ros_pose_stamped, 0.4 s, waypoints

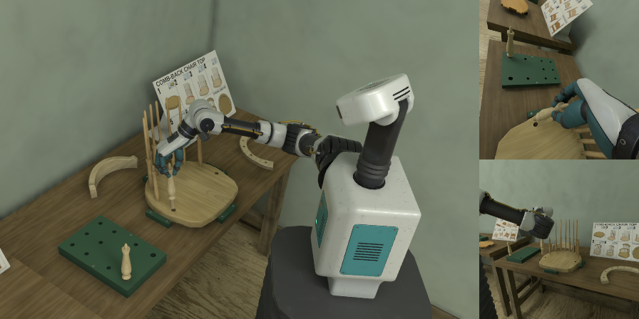R 463 -439 211, -6 8 -100, 94 34 -3, 6, tips 15 35 124, 24 54 125, 7 58 125, -10 42 56, -22 42 51. Base. Camera 348 838 1244, -6 -80 -60, -99 -1 12
pose: {position: {x: 0.4628, y: -0.4388, z: 0.2112}, orientation: {x: -0.573, y: -0.818, z: -0.015, w: 0.047}}
gripper: {position: 0.0060}
thumb: {thumb_x: 0.0153, thumb_y: 0.0348, thumb_z: 0.1242}
index: {index_x: 0.0240, index_y: 0.0538, index_z: 0.1251}
middle: {middle_x: 0.0066, middle_y: 0.0579, middle_z: 0.1254}
ring: {ring_x: -0.0097, ring_y: 0.0422, ring_z: 0.0561}
little: {little_x: -0.0219, little_y: 0.0415, little_z: 0.0511}
base: {forward: 0.0000, left: 0.0000, turn_left: 0.000}

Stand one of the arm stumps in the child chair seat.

pose: {position: {x: 0.4615, y: -0.4601, z: 0.2036}, orientation: {x: -0.579, y: -0.814, z: -0.014, w: 0.049}}
gripper: {position: 0.0000}
thumb: {thumb_x: 0.0162, thumb_y: 0.0487, thumb_z: 0.1193}
index: {index_x: 0.0227, index_y: 0.0491, index_z: 0.1234}
middle: {middle_x: 0.0056, middle_y: 0.0498, middle_z: 0.1214}
ring: {ring_x: -0.0107, ring_y: 0.0430, ring_z: 0.0554}
little: {little_x: -0.0212, little_y: 0.0408, little_z: 0.0517}
base: {forward: 0.0000, left: -0.0001, turn_left: 0.000}
